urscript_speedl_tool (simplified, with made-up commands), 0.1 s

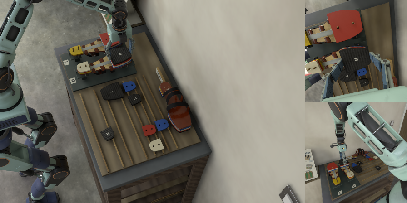R -82 1484 1203, 0 100 0, 92 0 38, 96. Base. Camera 1612, 4 84 54, 100 -5 0

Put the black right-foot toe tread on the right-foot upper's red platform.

speedl(in_tool([-0.001, 0.000, 0.026, 0.00, 0.00, 0.00]), a=5)
rq_move(95)
set_base([0.000, 0.000, 0.00])
